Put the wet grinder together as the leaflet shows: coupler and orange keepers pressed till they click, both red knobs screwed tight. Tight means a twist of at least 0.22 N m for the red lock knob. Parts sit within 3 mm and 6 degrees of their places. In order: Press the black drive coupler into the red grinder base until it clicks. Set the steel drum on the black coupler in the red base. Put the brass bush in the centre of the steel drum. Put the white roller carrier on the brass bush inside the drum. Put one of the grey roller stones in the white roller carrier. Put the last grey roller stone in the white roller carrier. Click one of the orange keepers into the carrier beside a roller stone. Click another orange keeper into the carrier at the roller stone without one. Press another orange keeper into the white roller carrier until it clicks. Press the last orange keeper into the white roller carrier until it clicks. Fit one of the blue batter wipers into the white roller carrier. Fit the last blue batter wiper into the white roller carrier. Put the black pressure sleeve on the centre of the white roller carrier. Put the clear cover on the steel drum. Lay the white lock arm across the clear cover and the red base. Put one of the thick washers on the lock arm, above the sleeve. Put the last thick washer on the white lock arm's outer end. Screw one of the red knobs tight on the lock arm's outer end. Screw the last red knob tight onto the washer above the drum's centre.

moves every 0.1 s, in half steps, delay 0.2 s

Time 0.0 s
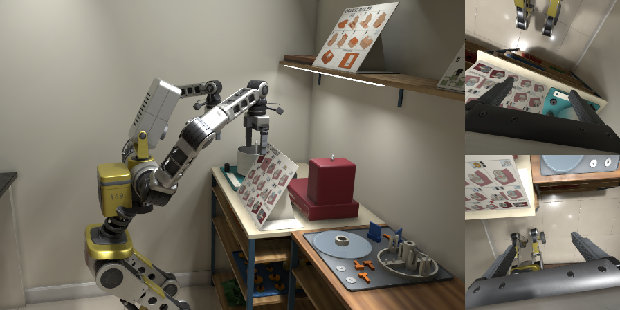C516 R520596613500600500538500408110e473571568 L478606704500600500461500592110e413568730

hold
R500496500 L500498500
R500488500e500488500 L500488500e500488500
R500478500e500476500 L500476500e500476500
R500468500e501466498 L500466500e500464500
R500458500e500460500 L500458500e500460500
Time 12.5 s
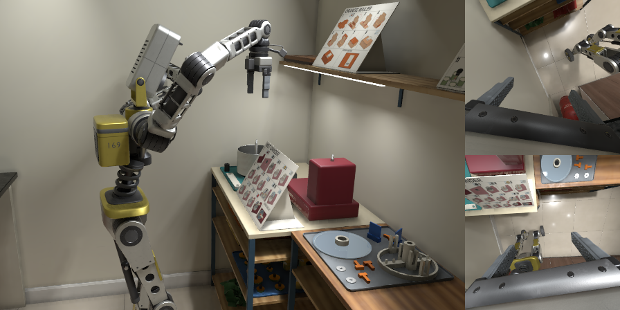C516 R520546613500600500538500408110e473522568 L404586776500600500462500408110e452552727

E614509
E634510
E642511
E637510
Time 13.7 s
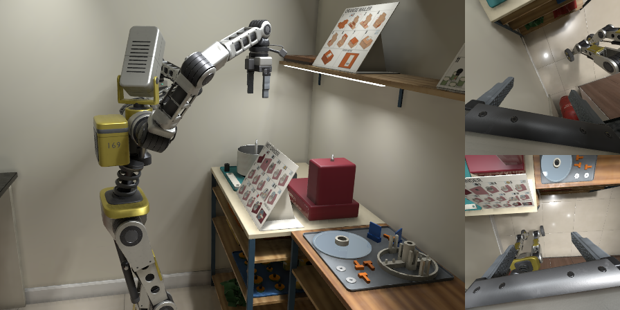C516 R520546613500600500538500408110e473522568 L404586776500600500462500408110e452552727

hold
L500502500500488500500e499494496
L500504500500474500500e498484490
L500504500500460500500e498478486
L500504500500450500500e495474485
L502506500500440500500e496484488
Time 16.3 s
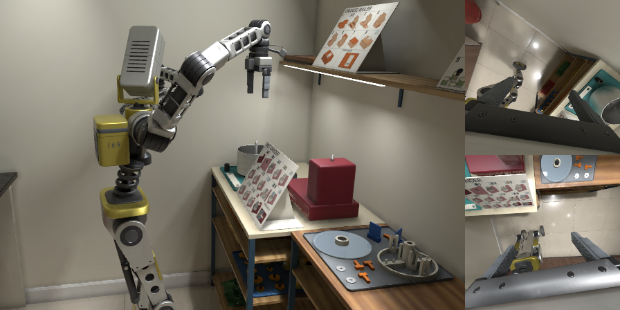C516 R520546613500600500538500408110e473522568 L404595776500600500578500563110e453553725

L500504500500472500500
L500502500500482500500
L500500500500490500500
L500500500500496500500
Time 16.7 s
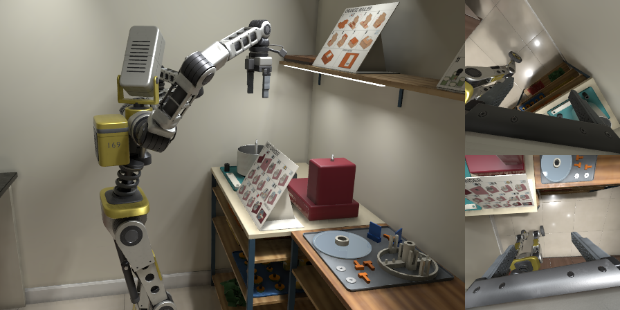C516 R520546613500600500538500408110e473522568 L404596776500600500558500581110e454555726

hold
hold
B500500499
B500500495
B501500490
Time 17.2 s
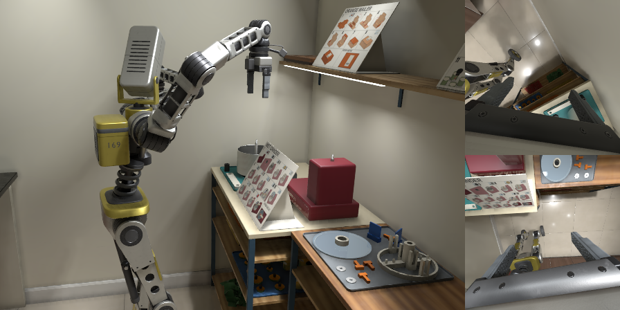C516 R520546613500600500538500408110e473522568 L404596776500600500556500583110e454555726

B502500484
B502500479
L502500500 B502500473
R500500498 B502500468
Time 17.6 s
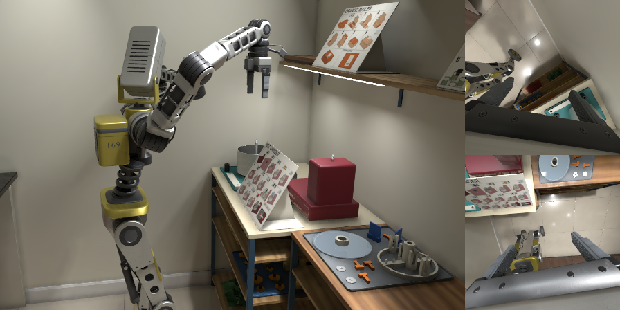C516 R520546609500600500535500406110e470522565 L410596776500600500559500581110e458555723

B503500463
B504500458
B504500453
L502500499 B504500449
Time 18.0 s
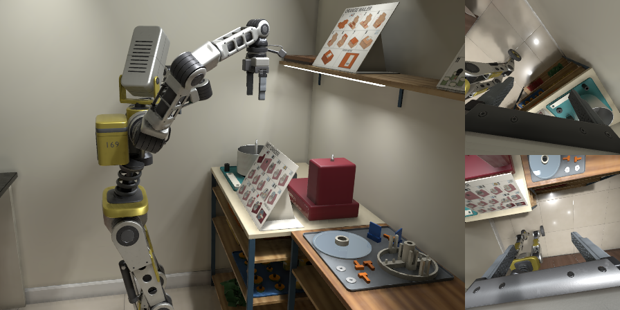C516 R517546597500600500526500403110e463522558 L424596775500600500567500574110e468555717

R497500499 B505499444
B505499440
B505500436
B506500433
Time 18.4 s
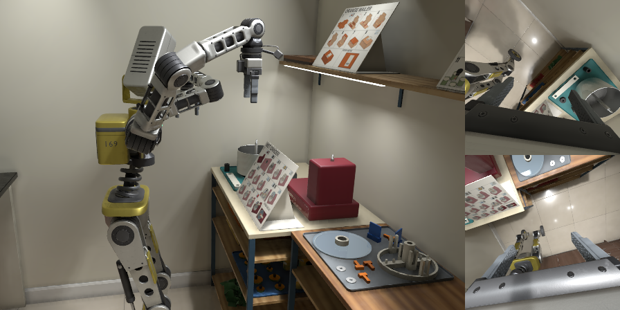C516 R511546580500600500510500401110e451522549 L448596770500600500578500563110e482555705

B506500429
R502500499 B506500426
R500500497 B506499423
L500500500 B507499421
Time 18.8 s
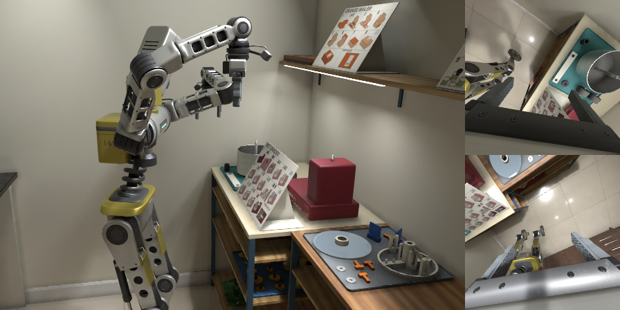C516 R499546560500600500490500401110e433522542 L476596759500600500589500546110e497555688

B507499418
B507500416
B507500415
B507500414
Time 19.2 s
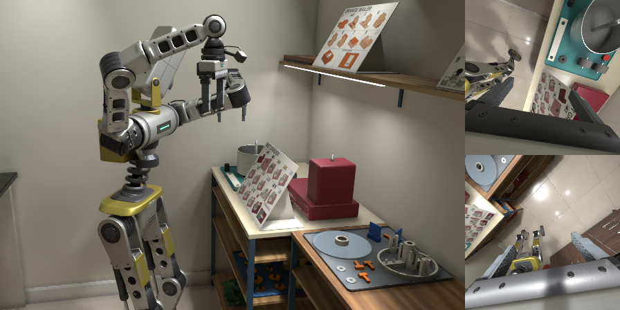C516 R480546539500600500466500406110e412522537 L505596738500600500597500524110e508555664

B508499413
B508499412
B507499412
B507500412
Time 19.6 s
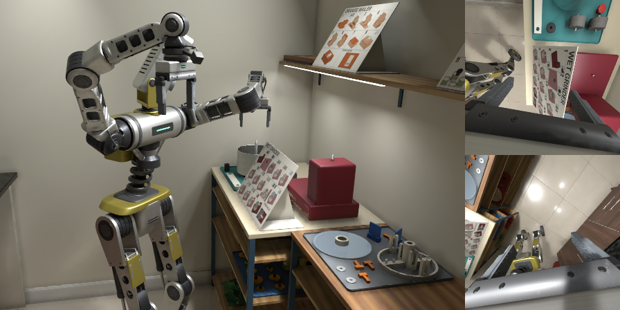C516 R455546523500600500444500417110e389522539 L530596709500600500600500498110e514555636

B507500412
B507499413
B507499415
B507500417
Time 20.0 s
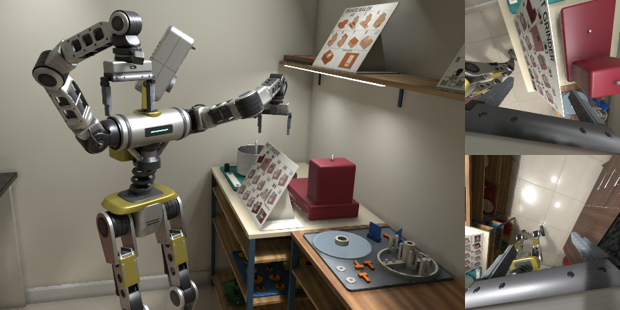C516 R426546514500600500424500435110e366522546 L547596674500600500596500472110e513555608

B507500418
B507499420
B507499423
B506500426
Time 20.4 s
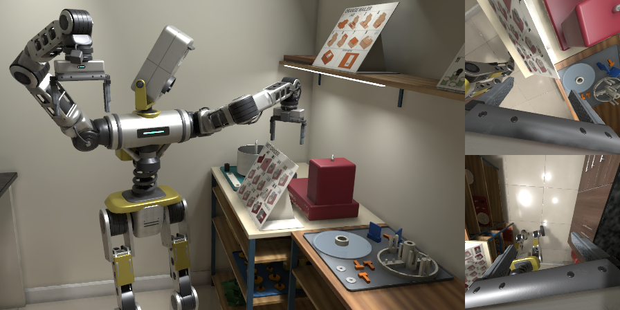C516 R398546512500600500410500456110e347522558 L554596638500600500586500449110e505555582

B506500429
B506500432
B506500436
B505499440
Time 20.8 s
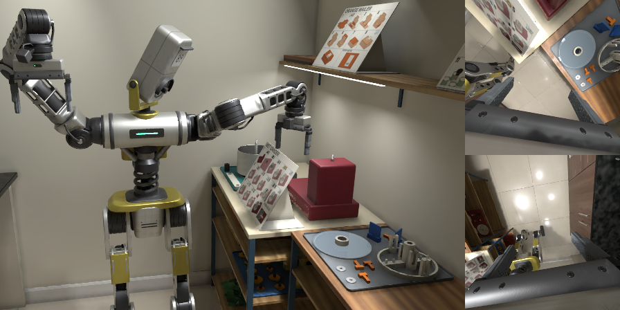C516 R373546516500600500403500476110e334522572 L552596605500600500573500432110e493555562

B504499444
B504500448
B504500453
L501500502 B504500458
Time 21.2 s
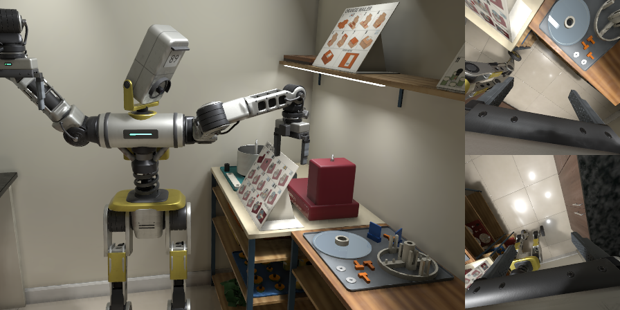C516 R353546524500600500400500494110e325522585 L546596580500600500560500420110e481555548

R502500499 B503500463
B503500468
B502500473
R502500499 B502500478
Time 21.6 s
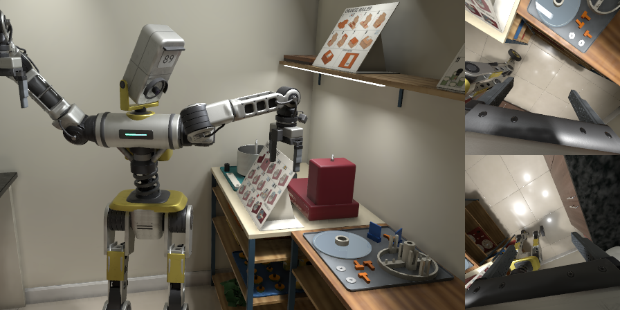C516 R341546531500600500400500506110e321522594 L539596563500600500550500413110e471555540

B501500484
R502500499 L501500502 B501500489
hold
B496500503
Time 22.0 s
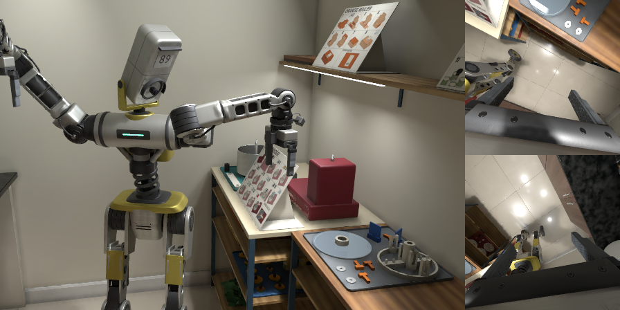C516 R336546535500600500401500512110e320522598 L535596555500600500545500411110e467555537

B488500515
L503500503 B476499528
L503500508500498500500 B465499541
R504498505 B455498553
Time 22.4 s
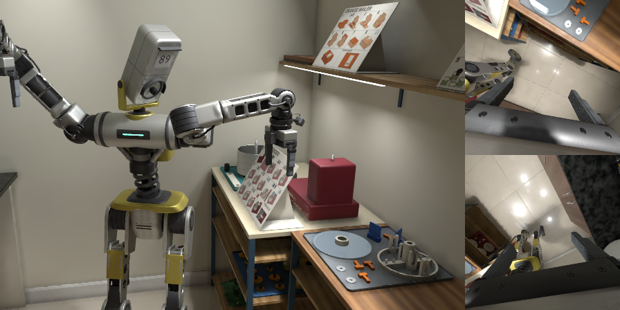C516 R338547535500600500400500509110e322522599 L537596561500600500547500412110e471555544

B447497562
L501500502 B441496569
R499498503 B437496574
L499498503 B435495577
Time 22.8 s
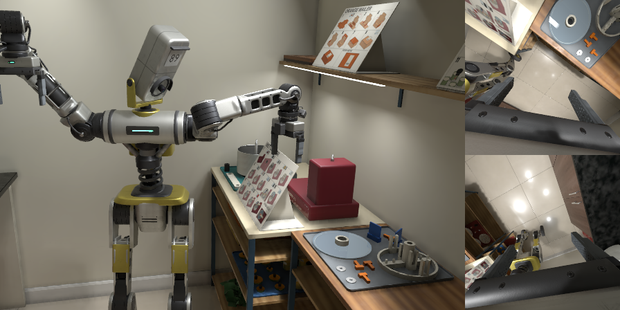C516 R356547544500600500400500493110e329522604 L547596602500600500561500421110e485555576

R500500500 B436495577
B438496574
B442496569
B448497561
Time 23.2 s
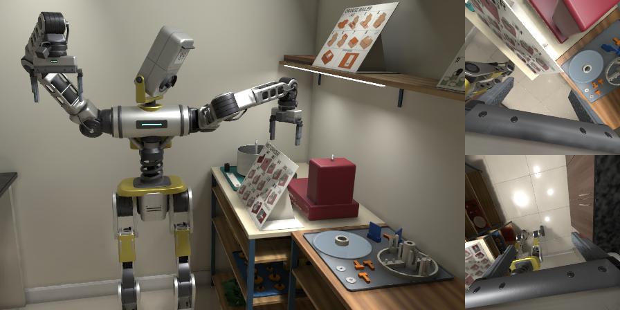C516 R376546560500600500404500471110e336522612 L550596660500600500577500437110e495555620

L500500498 B457498552
R497502496 B467499540
L501500494 B477499528
B488499514
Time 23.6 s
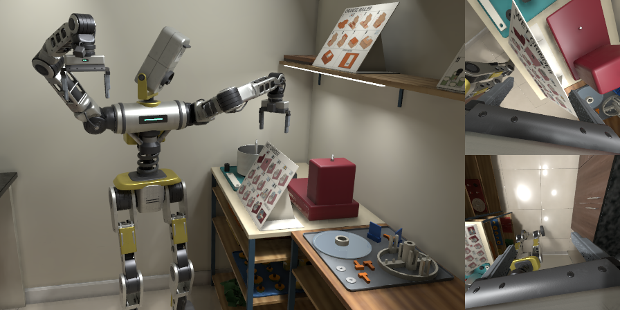C516 R389546575500600500411500455110e340522619 L542596704500600500587500451110e496555652

R498502496 L500500494
hold
hold
hold
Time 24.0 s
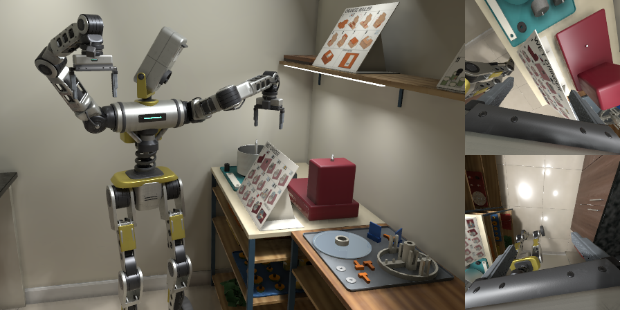C516 R390546578500600500413500451110e340522620 L540596712500600500589500454110e495555656

hold
hold
hold
L495510518500496500460
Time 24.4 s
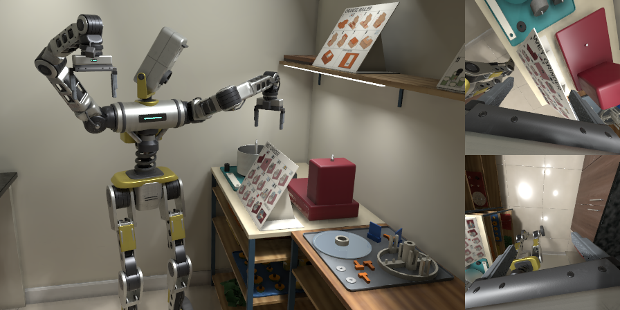C516 R390546578500600500413500451110e340522620 L540596711500600500589500454110e495555656

L488522539500490500460
L481536559500484500475
L476546573500480500500
L470556588500476500500
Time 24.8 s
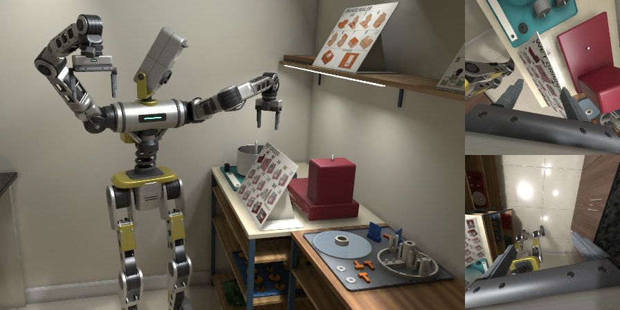C516 R390547578500600500413500451110e340522620 L538599717500600500591500459064e499556659

L467562598500472500500
L467568600500470500500
L467572598500470500500
L469578594502468500500
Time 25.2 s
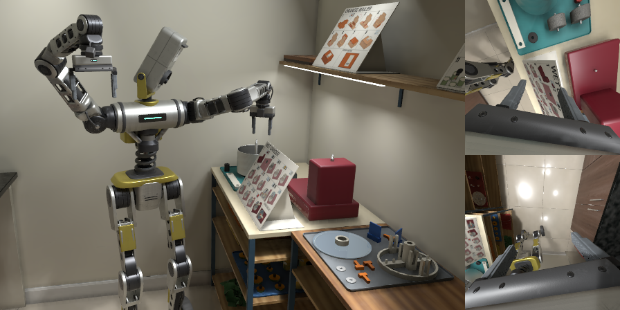C516 R390547578500600500413500451110e340522620 L532611736500600500597500476064e512559669

L470584588502468500500
L476596573502470500500
L483606555500474500500
L490614533502478500500
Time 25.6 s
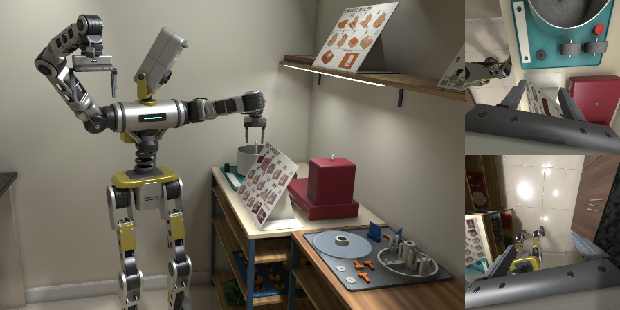C516 R390547578500600500413500451110e340522620 L525629755500600500600500499064e524564686

L495616516502482500500
L498604506502484500500
L500588500500488498500
L500566498500492498500
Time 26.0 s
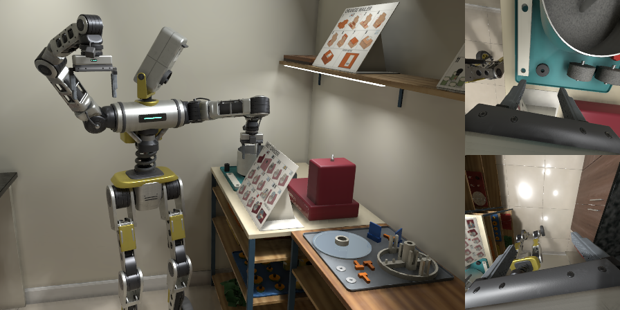C516 R390547578500600500413500451110e340522620 L523653762499600500599501515064e529571696

L502546500500494500500
L502528500
L500518500502496500500
hold
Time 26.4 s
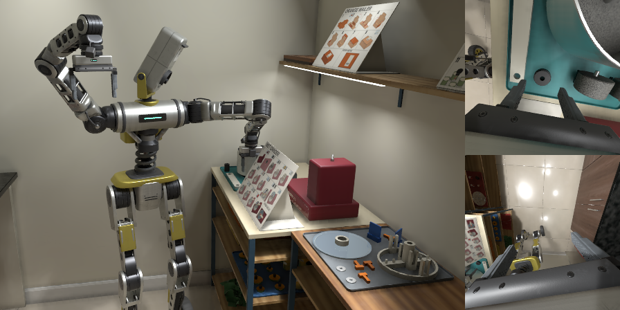C516 R390547578500600500413500451110e340522620 L523666762500600499598500521064e530575701

L500502500
hold
hold
hold
L502520496
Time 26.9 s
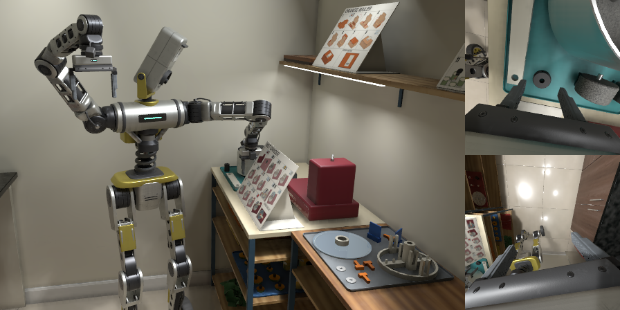C516 R390547578500600500413500451110e340522620 L523668762500600500597500523064e530575701

L502542492
L504556492498500500500
L504558494
L502552496
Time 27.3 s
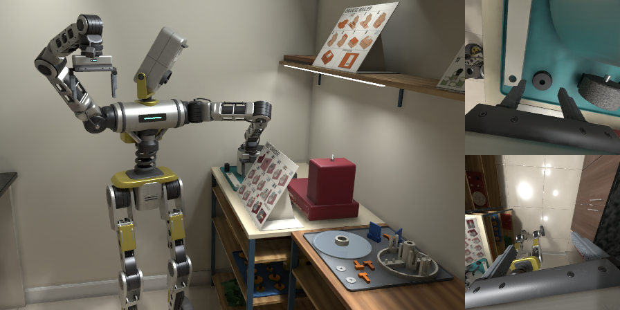C516 R390547578500600500413500451110e340522620 L523675761500600500597500522064e531577703

L500542498
L500530498
L500518498
L500504498
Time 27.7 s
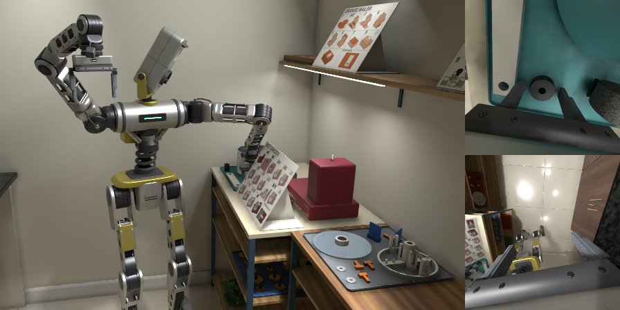C516 R390546578500600500413500451110e340522620 L524683760500600500597500522064e531580707

hold
hold
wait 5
L498496502
L498494504
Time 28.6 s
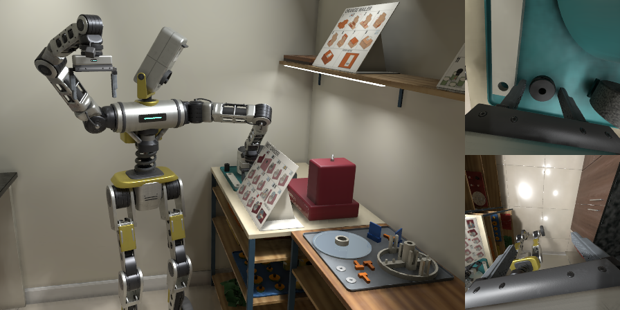C516 R390547578500600500413500451110e340522620 L524684760500600500597500522064e531581707

L498494504
hold
hold
hold
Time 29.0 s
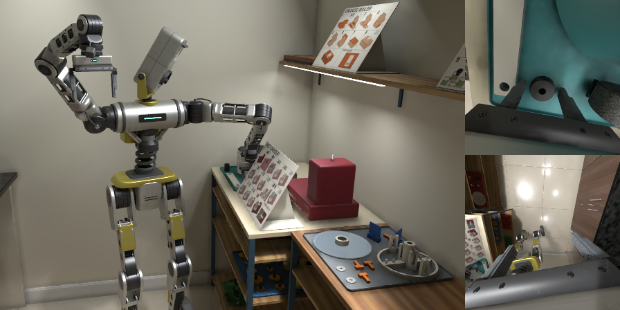C516 R390547578500600500413500451110e340522620 L523683761500600500597500522064e531580707

L500500500500500500460
L500500500500500500460
L500500500500500500460
L500500500500500500490
L500500500500500500490
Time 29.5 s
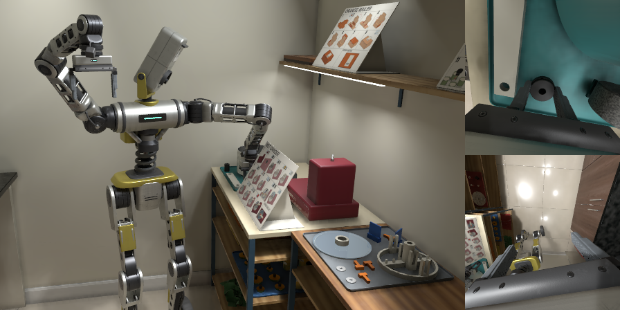C516 R390547578500600500413500451110e340522620 L523683761500600500597500522044e531580707

L500500500500500500490
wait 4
L504480500
L512456499500504500500
L532436498500516500500
L554426497500528500500
L576418494500536500500
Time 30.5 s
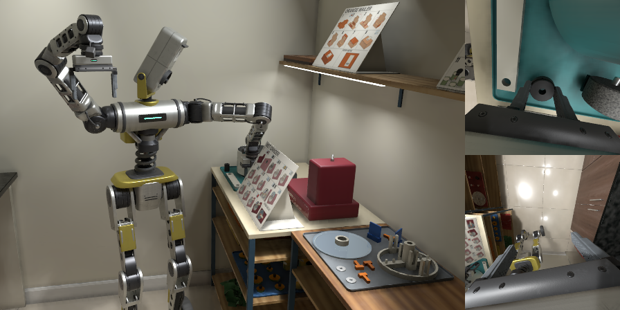C516 R390547578500600500413500451110e340522620 L526674760500600500598500518044e531577702

L588412494500540500500
L595416487500544500500
L599428481500548500500
L601450469500556500500
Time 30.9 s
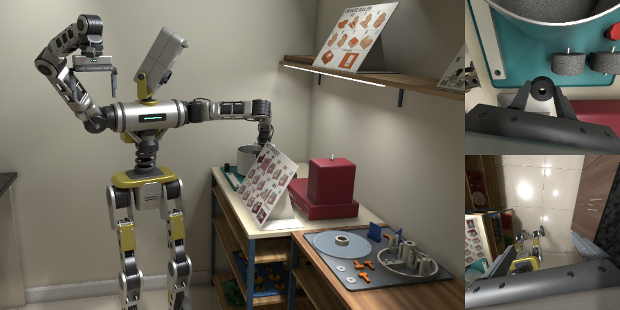C516 R390547578500600500413500451110e340522620 L544656759500600500599500489044e529572695

L598472459500564500500
L597488447500568500500
L599500435500570498500
L594510423500570498500
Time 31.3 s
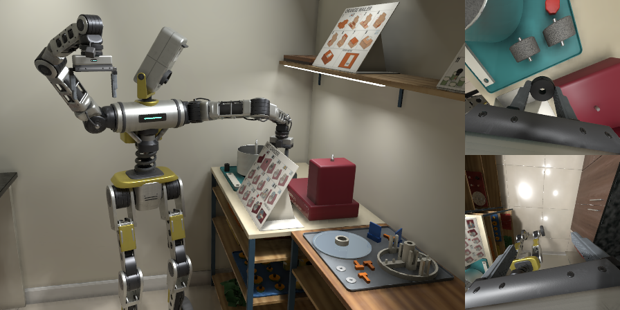C516 R390546578500600500413500451110e340522620 L565649750499600500584501446044e528571693

L584518418500566498500
L568526422498552500500
L551532431498538500500
L533530446500524498500
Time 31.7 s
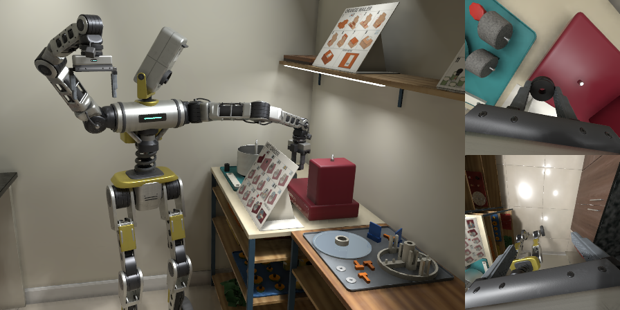C516 R390547578500600500413500451110e340522620 L583652734499600501551501414044e528576692

L522522461500516498500
L513514475500510498500
L507510486498506500500
L504506492498504500500
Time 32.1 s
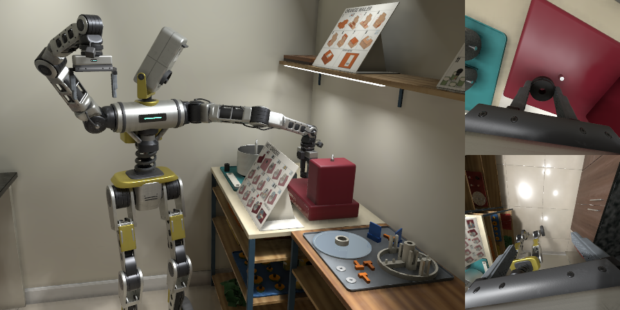C516 R390547578500600500413500451110e340522620 L588657725500600501538501407044e528580692

hold
hold
L500498500
hold
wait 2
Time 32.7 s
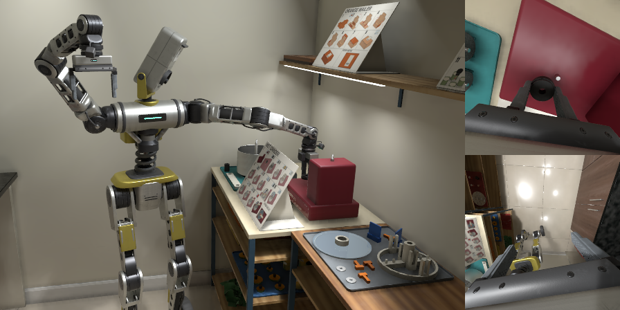C516 R390547578500600500413500451110e340522620 L589658724500600500536500407044e528581692

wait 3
L516502491
L529504480
L533506478
L529508480500500498500
L519510487
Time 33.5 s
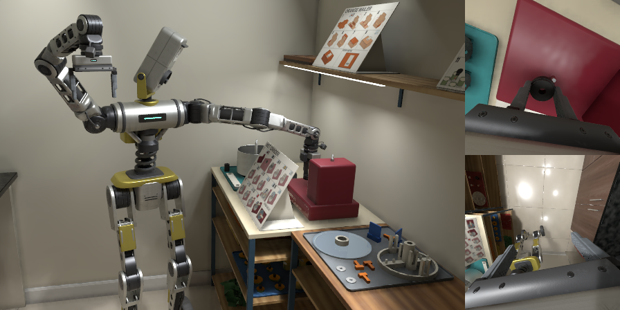C516 R390546578500600500413500451110e340522620 L593659721499600500536500407044e529584696

L510514493
L504518498
L502518500
L502520502
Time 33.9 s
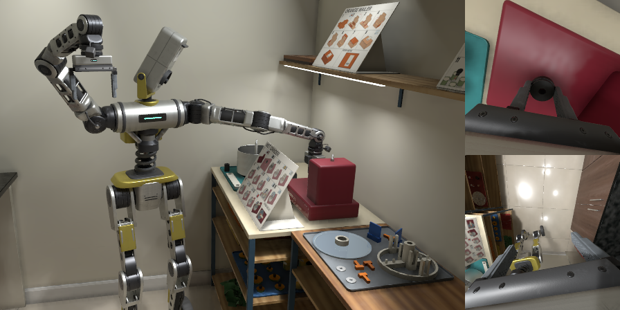C516 R390547578500600500413500451110e340522620 L596661719500600500536500407044e530587699

L500520502
L500520500
L500524500
L500530500
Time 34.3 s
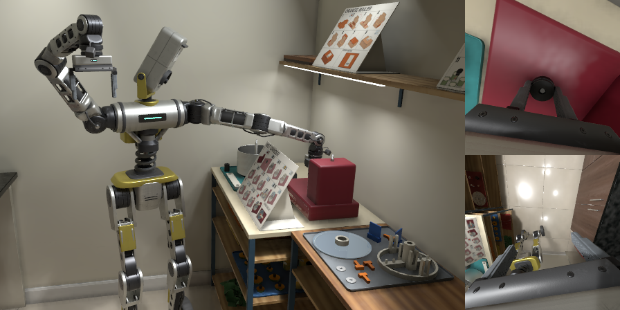C516 R390546578500600500413500451110e340522620 L596665719500600500536500407044e530589700

L500532500
L500534500
L500532500
L500526500
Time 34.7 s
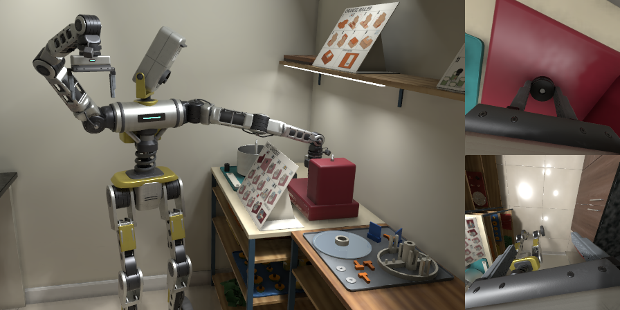C516 R389547578501600500413501451110e340522620 L596665719501600500536500407044e530590701

L500518500
L500510500500500502500
L500504500
hold
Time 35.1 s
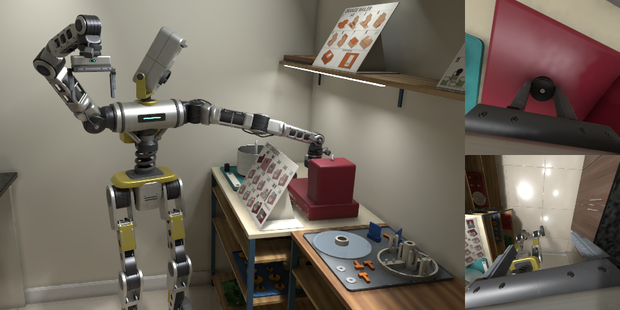C516 R390547578500600500413500451110e340522620 L596665719501600500536500407044e530589700

hold
hold
L500502500500500500500
hold
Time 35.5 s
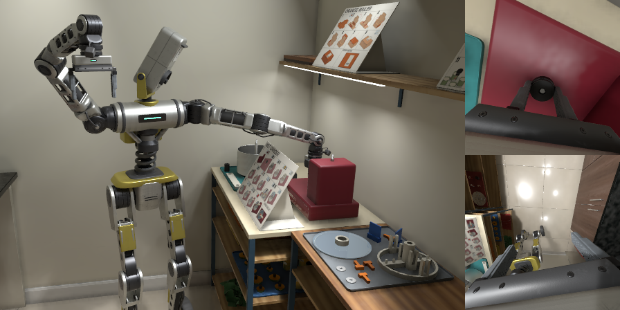C516 R390546578500600500413500451110e340522620 L596665719501600500536500407044e530589700

hold
hold
L500500500
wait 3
L500500500500500500516
L500502500
L500502500500500502500
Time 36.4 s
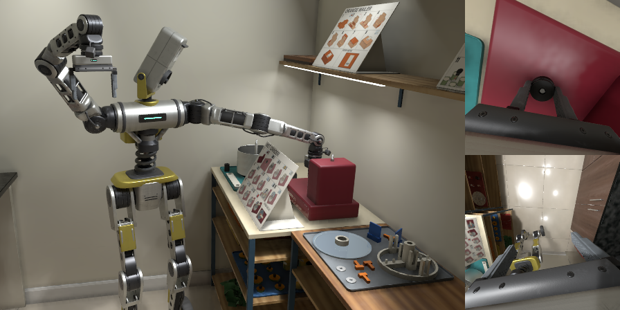C516 R390546578500600500413500451110e340522620 L596665719501600500536500407044e530589699

hold
hold
hold
L500478500
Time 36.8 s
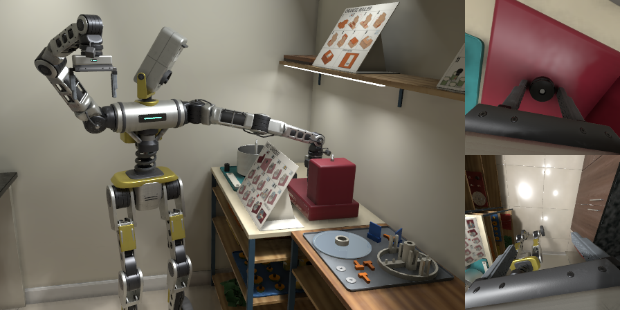C516 R391546578500600500413500451110e340522620 L596665719500600500536500407060e530589700

L500454500500498500500
L498426502500492500500
L493410510500484500500
L472412537500472500500
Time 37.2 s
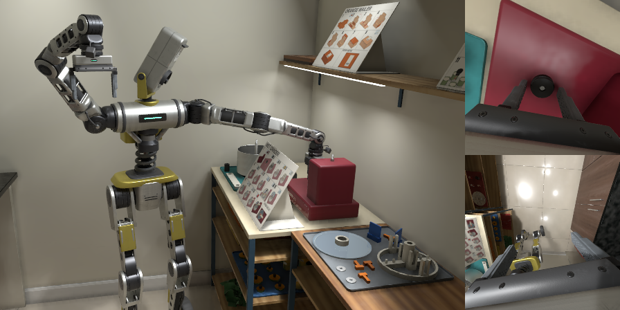C516 R391546578500600500413500451110e340522620 L596659719500600500538500407060e530583697

L450426571500462500500
L435446593500462500500
L427462602500464502500
L423472604500462502500
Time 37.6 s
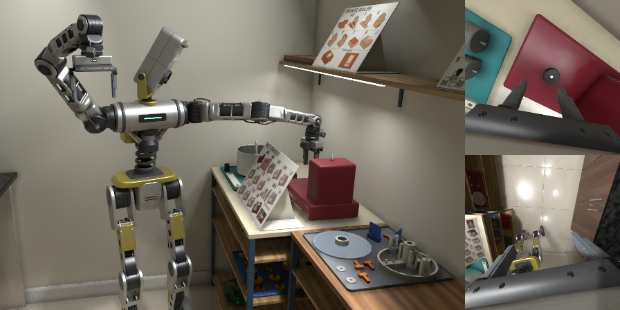C516 R390547578500600500413500451110e340522620 L589641729501600500557499418060e528570693

L423476604500460502500
L425478606502458502500
L425478606502460502500
L423482606500462500500
